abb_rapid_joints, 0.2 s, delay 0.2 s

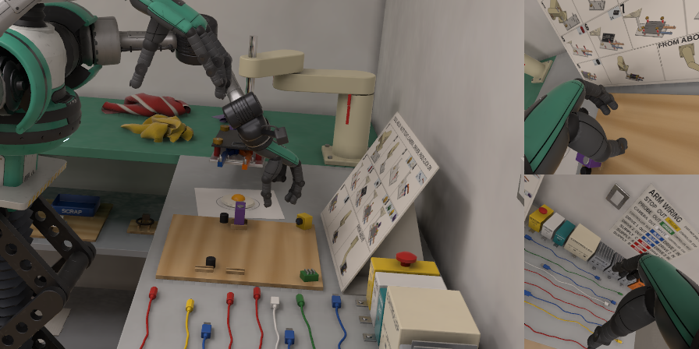R joints 11 98 36 94 97 -95 9, 393 -472 456, 0 0 -100, 100 0 0, 96, tips 15 -12 123, 21 106 124, 4 106 125, -13 107 122, -28 104 102. L joints 101 21 -107 93 -118 91 -64, 534 69 114, -1 1 -100, -74 -67 0, 45, tips 15 -17 125, 24 -77 126, 7 -77 125, -10 -40 66, -22 -39 59. Torso joints 295. Base. Camera 566 -1638 713, -4 95 -31, 99 7 8
T_ROB_R: MoveAbsJ [11.2,97.8,36.4,94.2,97.1,-95.3,8.9], vmax, fine, tool0;
T_ROB_R: g_MoveTo 96.0;
T_ROB_R: Set_thumb [15.0,-12.0,123.1];
T_ROB_R: Set_index [21.1,105.7,124.2];
T_ROB_R: Set_middle [4.0,106.2,125.3];
T_ROB_R: Set_ring [-12.5,106.7,121.6];
T_ROB_R: Set_little [-28.2,104.4,102.2];
T_ROB_L: MoveAbsJ [101.0,20.7,-107.1,92.6,-117.6,91.3,-64.1], vmax, fine, tool0;
T_ROB_L: g_MoveTo 44.7;
T_ROB_L: Set_thumb [14.9,-17.3,124.5];
T_ROB_L: Set_index [23.8,-77.1,125.6];
T_ROB_L: Set_middle [6.6,-76.8,125.4];
T_ROB_L: Set_ring [-10.3,-40.3,65.6];
T_ROB_L: Set_little [-21.5,-39.1,59.4];
Set_torso [295.1];
Set_base [0.0,0.0,0.0];

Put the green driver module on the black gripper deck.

T_ROB_R: MoveAbsJ [11.2,97.8,36.4,94.2,97.2,-95.3,8.8], vmax, fine, tool0;
T_ROB_R: Set_thumb [14.9,-11.9,123.1];
T_ROB_R: Set_index [21.1,105.6,124.3];
T_ROB_R: Set_middle [3.9,106.2,125.3];
T_ROB_R: Set_ring [-12.6,106.7,121.6];
T_ROB_R: Set_little [-28.2,104.3,102.2];
T_ROB_L: MoveAbsJ [96.2,4.7,-107.0,71.6,-119.5,81.7,-76.2], vmax, fine, tool0;
T_ROB_L: g_MoveTo 44.9;
T_ROB_L: Set_thumb [15.1,-17.0,124.5];
T_ROB_L: Set_index [23.0,-77.6,125.6];
T_ROB_L: Set_middle [6.6,-76.9,125.4];
T_ROB_L: Set_ring [-10.4,-40.3,65.0];
T_ROB_L: Set_little [-20.9,-39.1,58.6];
Set_base [0.0,0.1,0.0];
